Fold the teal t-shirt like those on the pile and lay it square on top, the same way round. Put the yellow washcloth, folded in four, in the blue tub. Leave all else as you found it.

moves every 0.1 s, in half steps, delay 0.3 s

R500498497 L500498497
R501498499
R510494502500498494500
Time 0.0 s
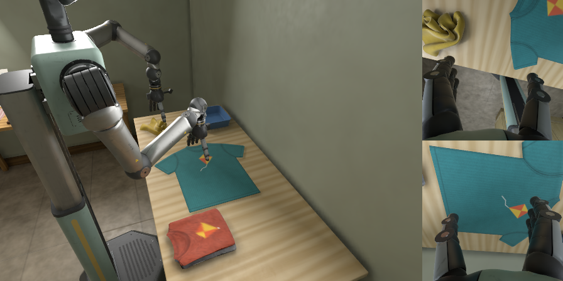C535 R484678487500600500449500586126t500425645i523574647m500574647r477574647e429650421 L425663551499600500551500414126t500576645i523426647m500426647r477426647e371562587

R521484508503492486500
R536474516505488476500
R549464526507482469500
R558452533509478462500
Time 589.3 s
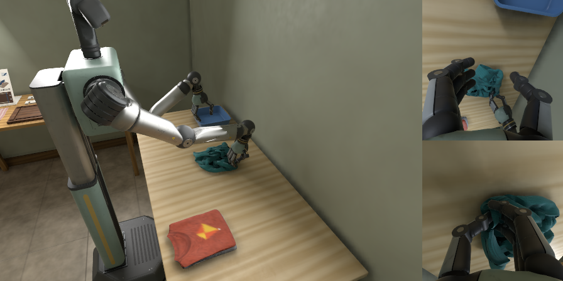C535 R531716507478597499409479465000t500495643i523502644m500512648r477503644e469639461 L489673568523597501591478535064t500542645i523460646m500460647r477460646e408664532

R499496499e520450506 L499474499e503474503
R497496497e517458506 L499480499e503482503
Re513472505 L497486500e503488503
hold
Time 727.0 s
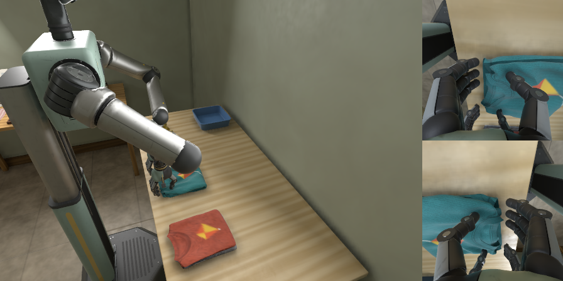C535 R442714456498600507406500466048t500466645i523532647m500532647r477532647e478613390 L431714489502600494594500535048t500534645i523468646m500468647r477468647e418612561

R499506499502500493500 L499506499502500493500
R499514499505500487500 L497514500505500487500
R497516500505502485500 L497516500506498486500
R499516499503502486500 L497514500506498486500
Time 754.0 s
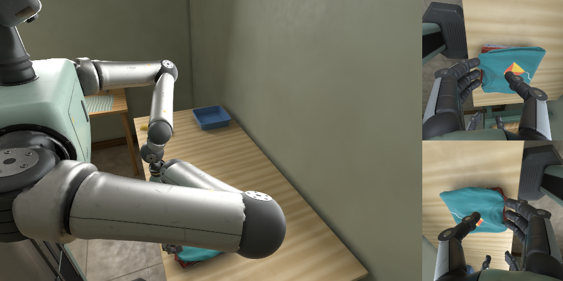C535 R475679365511599511407514467045t500468645i523531647m500531647r477530647e514581308 L459679407515599498593486535044t500532645i523469647m500470647r477470647e453579475

B499522500
B499527499
B499532499
B499537499
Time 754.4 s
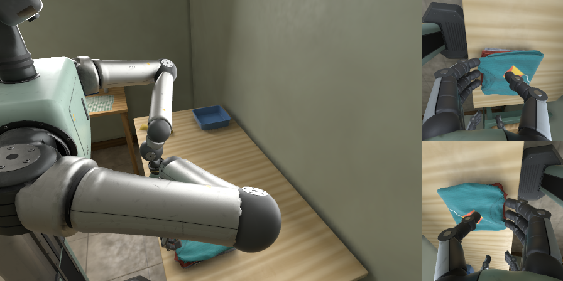C535 R472680370511599512407514467045t500468645i523531647m500531647r477530647e511581314 L457679413515599498593486535044t500532645i523469647m500470647r477470647e450579481

B499542500
B498546500
B498551499
B498554499
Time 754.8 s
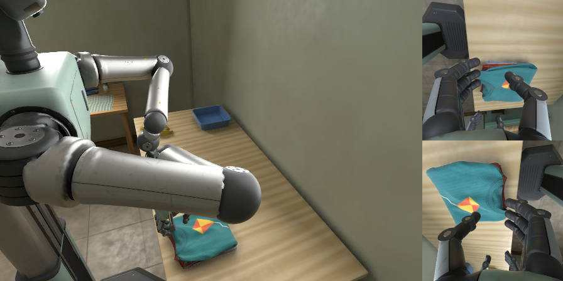C535 R466679385511599511407514467045t500468645i523531647m500531647r477530647e505581328 L451680427515599498593486535044t500532645i523469647m500470647r477470647e445579495

B498558499
B498562500
B498565499
B498567499
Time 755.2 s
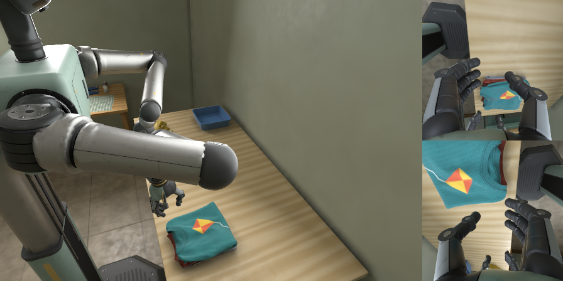C535 R457679406511599511407514467045t500468645i523531647m500531647r477530647e496581349 L442679448515599498593486534044t500532645i523469647m500470647r477470647e436579517

B498569499
B498570499
B498572499
B497572499
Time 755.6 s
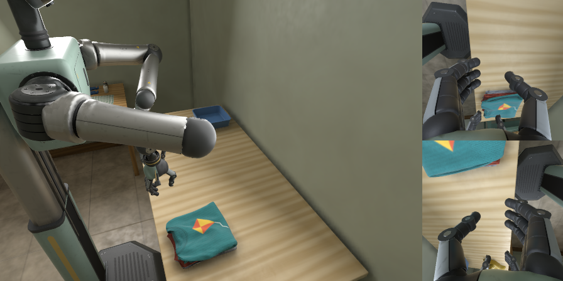C535 R446679433511599511406514468045t500468645i523531647m500531647r477530647e485581375 L431680475515599498593486534044t500532645i523469647m500470647r477470647e426579543

B497574499
B498573499
B498574500
B497573499
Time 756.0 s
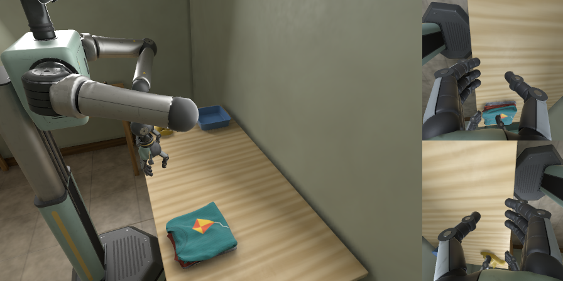C535 R435679462511599511406514468045t500468645i523531647m500531647r477530647e473581404 L419680504515599498593486534044t500532645i523469647m500470647r477470647e414579572

B497571499
B498569499
B498568499
B498565499
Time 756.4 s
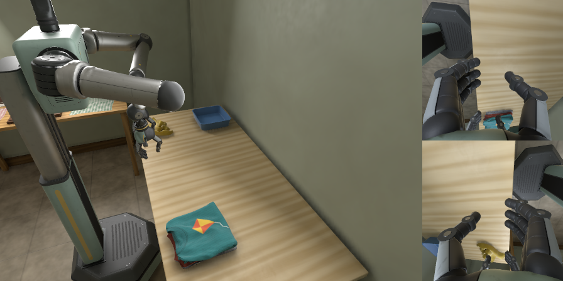C535 R423679491511599511406514468045t500468645i523531647m500531647r477530647e461581433 L407680534515599498593486534044t500532645i523469647m500470647r477470647e403579601

B498563500
B498559499
B498556499
B498552499
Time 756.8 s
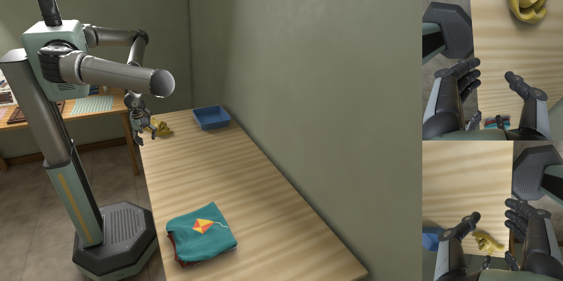C535 R412679517511599511406514468045t500468645i523531647m500531647r477530647e450581460 L397680560515599498593486533044t500532645i523469647m500470647r477470647e392579628

B499548500
B499543500
B499539500
B499534499
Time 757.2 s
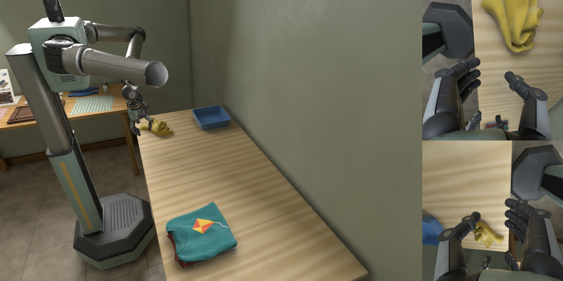C535 R404679539512599511406514469045t500468645i523531647m500531647r477530647e442581481 L388680581516599498593486533044t500532645i523469647m500470647r477470647e384579649

B499529499
B499524500
B499519500
B499513500
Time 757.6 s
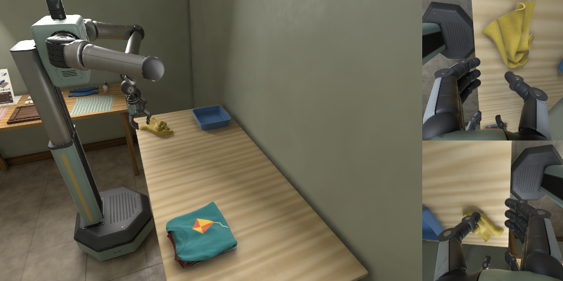C535 R398679553512599511406514469045t500468645i523531647m500531647r477530647e436581495 L383680595515599498593486533044t500532645i523469647m500470647r477470647e379579663

B500507500
hold
hold
hold
